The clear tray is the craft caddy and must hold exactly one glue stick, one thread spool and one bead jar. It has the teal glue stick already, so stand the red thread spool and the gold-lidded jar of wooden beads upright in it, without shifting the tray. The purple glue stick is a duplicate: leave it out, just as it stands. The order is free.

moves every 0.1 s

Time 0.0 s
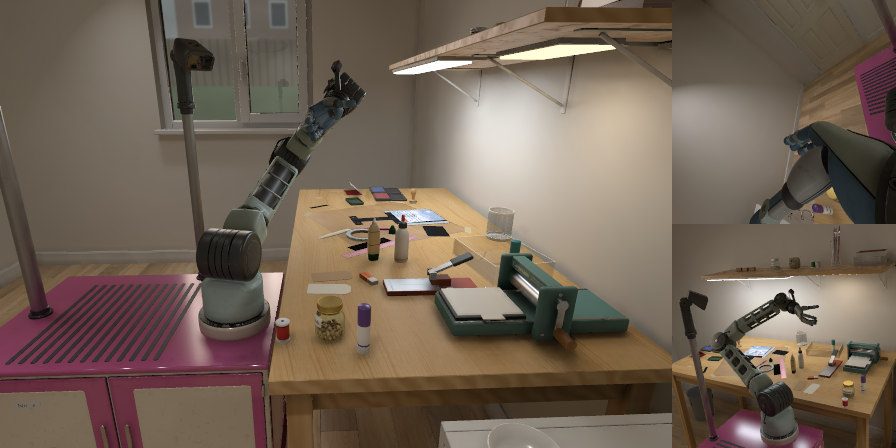C517 R498509475531505405412538473080t513490603i518589604m503590605r489590602l476588586e464551606

R499499499
R499502497501500500500
R500514488504502502500
R501535473510504506500e511485489
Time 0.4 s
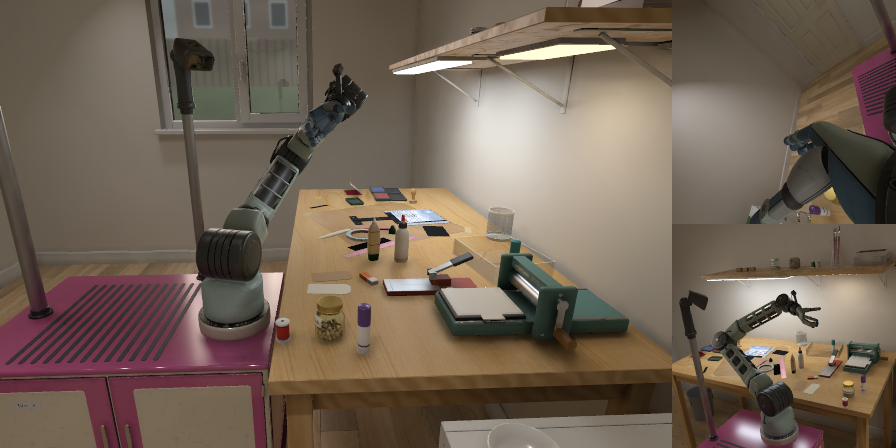C517 R499514472529510405410537476080t513490603i518589604m503590605r489590602l476588586e465550606

R499557460516506509500e515474482
R493576454521508512500e519467475
R485589457524509514500e522463469
R477594467526509514500e520461465
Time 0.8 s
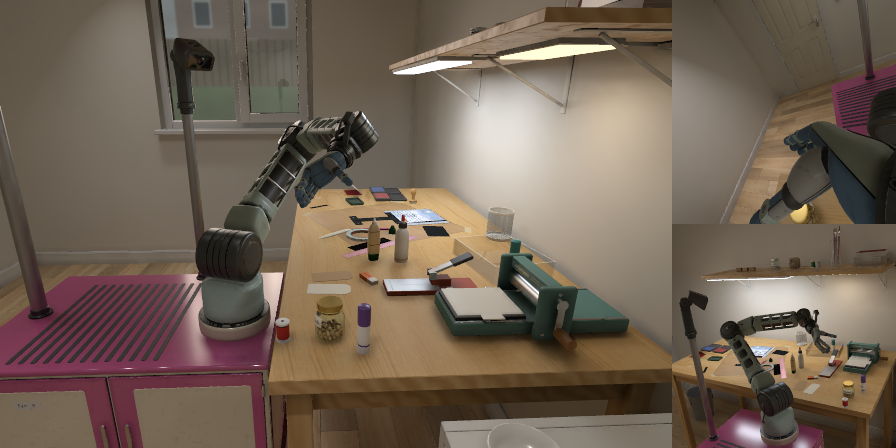C517 R495544456516539409404526495080t513490603i518589604m503590605r489590602l476588586e473537595

R471591479527509514500e518462463
R468580492524507513500e514466464
R469565500521506511500e509471468
R475545505516504508500e506478475
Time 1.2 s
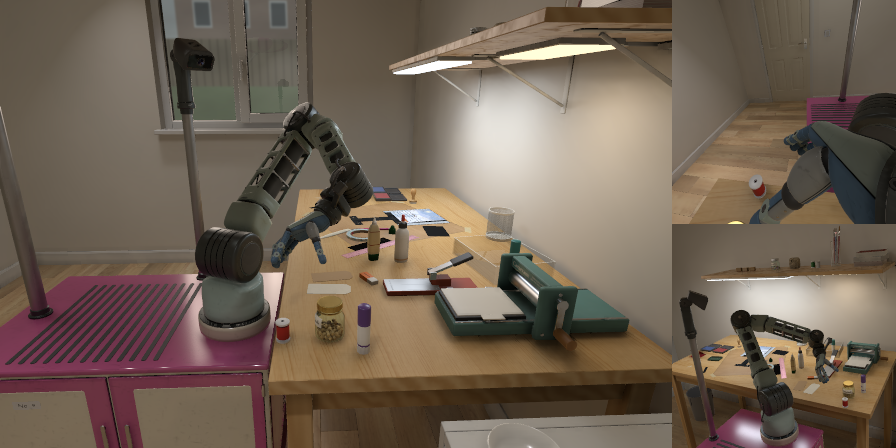C517 R481581452495569428401506512080t513490603i518589604m503590605r489590602l476588586e480523580

R484526505510502505500e503486484
R493510503e501493492
R498501500
R499499500501500500500
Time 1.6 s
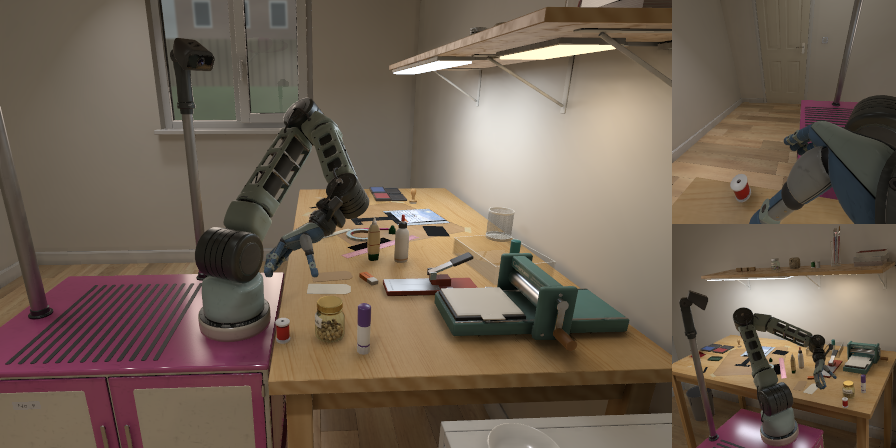C517 R477588453491575435401500514080t513490603i518589604m503590605r489590602l476588586e480519576

hold
R499499499500500500500t500502501i500498501m500498500r500498500l500498501
R498505494t500510501i500489501m500489500r500489500l500492504e513507499
R496513488t500511501i500488501m500488500r500488500l500492504e527514496
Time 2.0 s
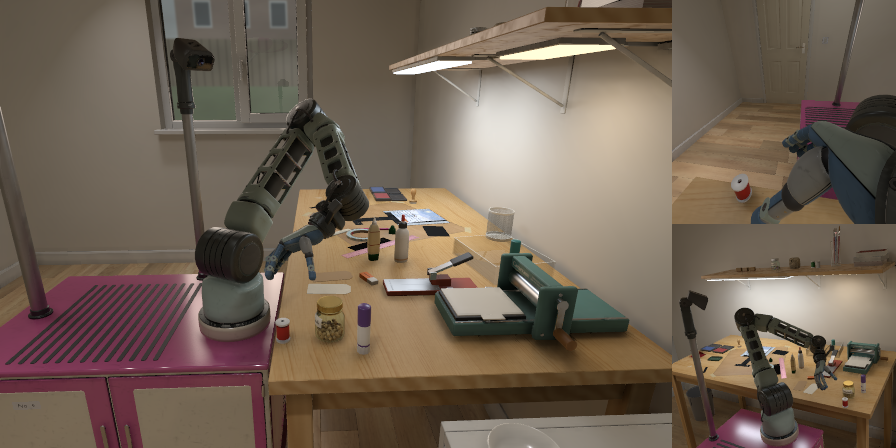C517 R477590452491576435401500514073t513496605i518581606m503583605r490583602l476583588e482520576

R494517484t500513500i500489500m500488500r500489500l500494503e530511490
R494517483t500511500i500491500m500489500r500490500l501493503
R495517483t500508500i500496500m500497500r500494500l501493502
R496517483t500503500i500499500m500499500r500499500l500496501
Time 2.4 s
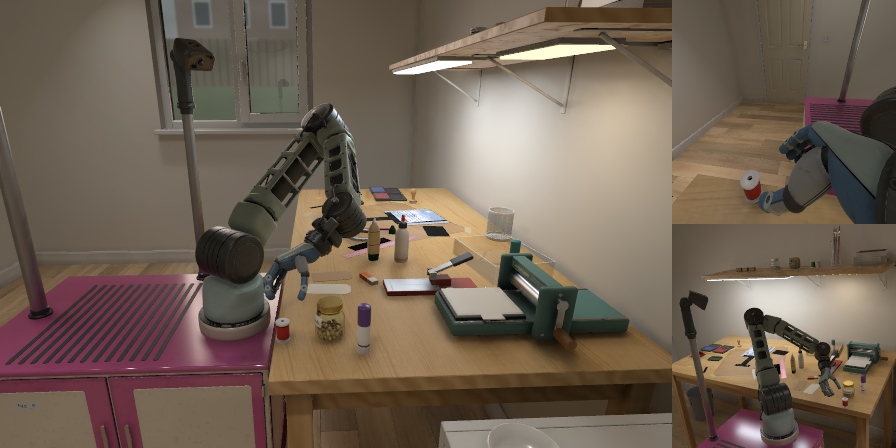C517 R474598444491576435401500514051t513508605i518572606m503573605r490572602l477574592e494523569

R497517483t500507500i500497500m500498500r500498500l500497500
R499516483t501520497i500490499m500493499
R500514485t500501500i500499500m500499500
R500512487t500493500i500502500m500499500
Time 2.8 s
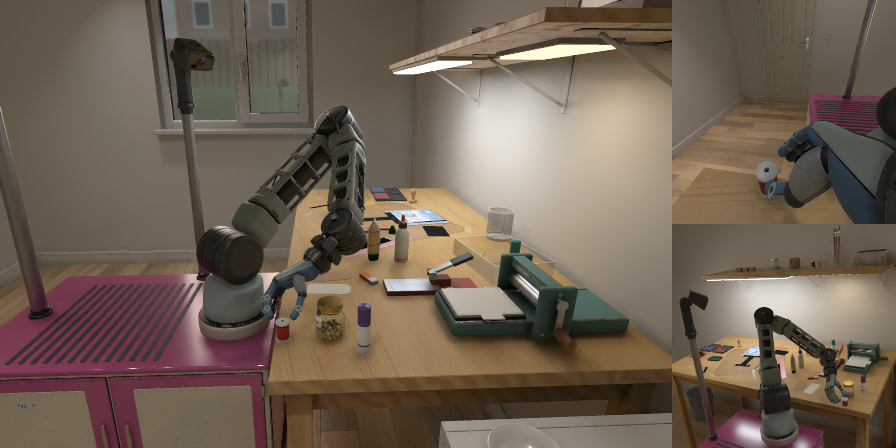C517 R474605437491576435401500514038t513517604i518567605m503569605r490570602l477572592e504524560

R500509490m500501500
R500507492
R500504495
hold
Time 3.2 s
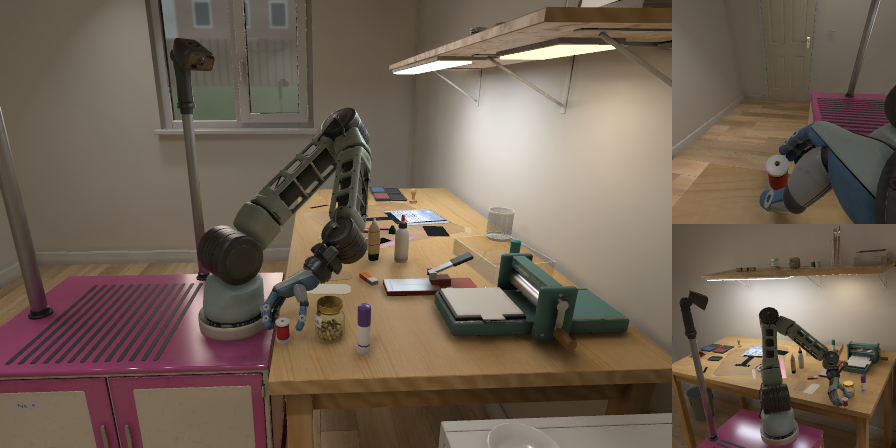C517 R474608434491576435401500514047t513509604i518570605m503569605r490570602l477572592e509526555

hold
hold
R499499500
hold
R498498500
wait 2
Rt500504500i500498500m500498500r500498500l500497500
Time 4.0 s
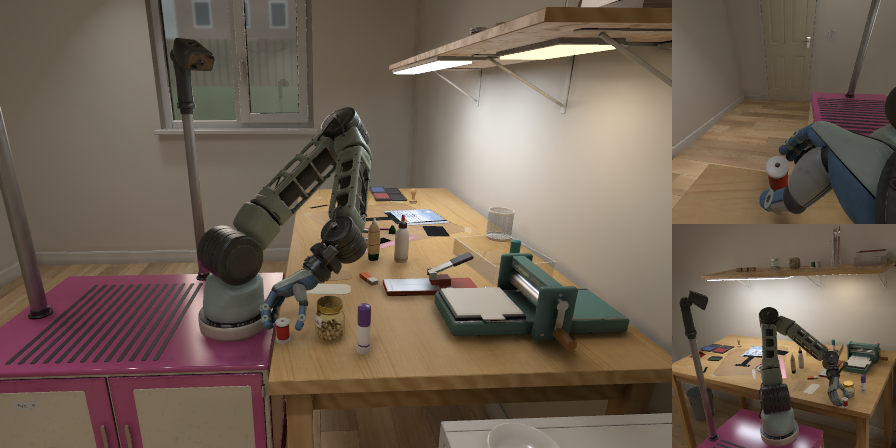C517 R474607434491576435401500514048t513509604i518570605m503569605r490570602l477572592e509525555

Rt500512500i500489500m500489500r500489500l500489500
Rt500513500i500488500m500488500r500488500l500488500
Rt500511500i500488500m500488500r500488500l500489500
Rt500510500i500488500m500489500r500488500l500489500
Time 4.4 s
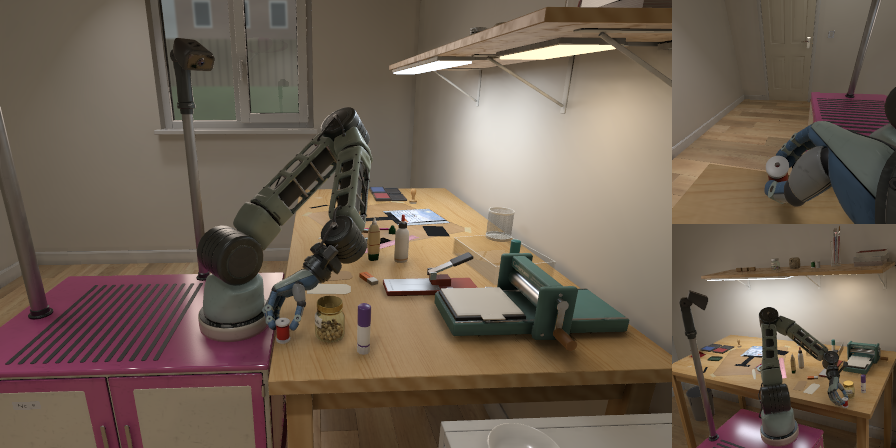C517 R474607434491576435401500514023t513522604i518558606m503557605r490558602l477559592e509525555

Rt500508500i500494500m500495500r500494500l500495500
Rt500497500i500499499m500495500r500495500l500495500
Rt500501499i500497499m500500499r500495500l500495500
Rt501504498i500495498
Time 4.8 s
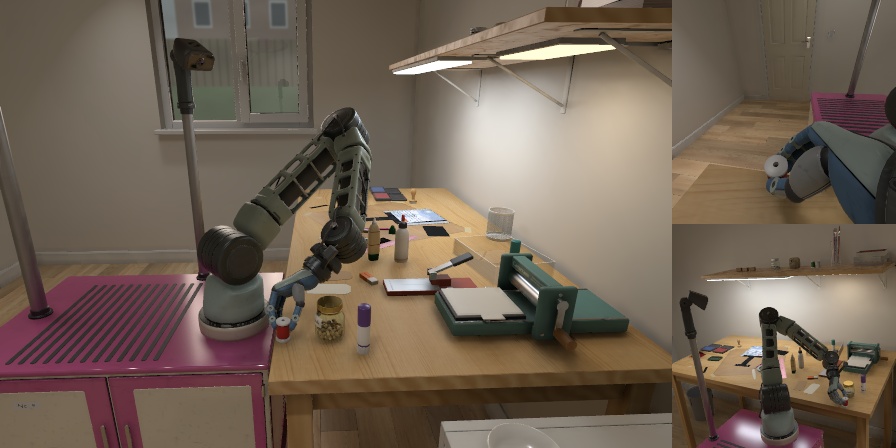C517 R474607434491576435401500514015t513524604i518552605m503551605r489550603l477551592e509526555

Rt501507498i500494499m500499499r500500499l500500499
R499498500t500504499i500496499m500499500r500498499l500498500
R499492500t500503500r500498500e495496501
R499484500e490492503
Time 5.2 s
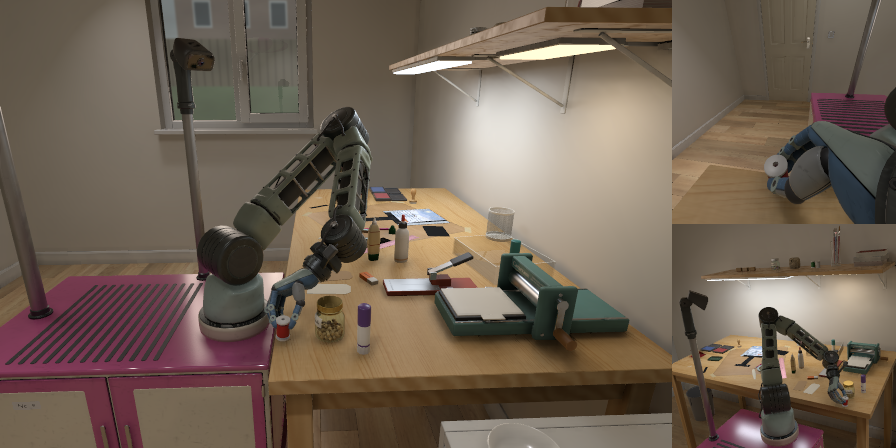C517 R474606434491576435401500514013t512525604i518551605m503551605r489547602l477548592e508525556

R499477500e486491506
R499473500e485491507
R499474500e486492507
R498477500e489494506
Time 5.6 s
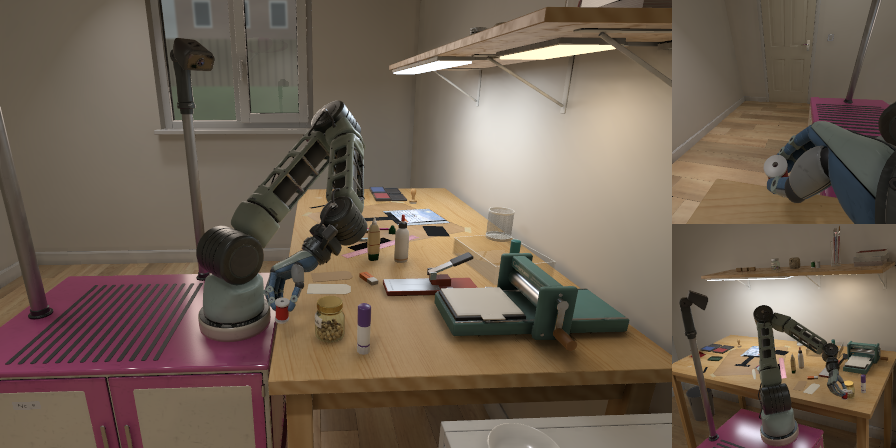C517 R474597434491576435401500514013t512525604i518551605m503551605r490546602l477547592e501521559

R499485500e493497504
R499494500e498499501
Re501500500
hold
R499499500
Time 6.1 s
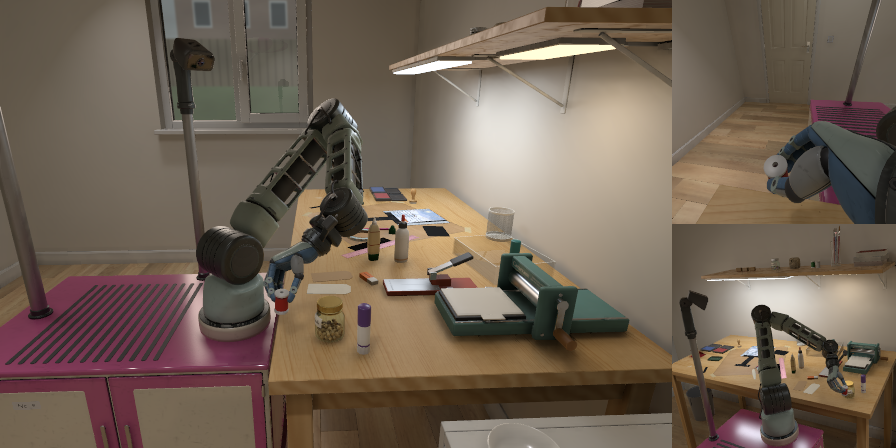C517 R474592434491576435401500514013t512525604i518551605m503551605r490546602l477547592e500520560

R502488502500499500500
R507476504500497500500
R521473510500494500500
R535478516500491500500e475499522
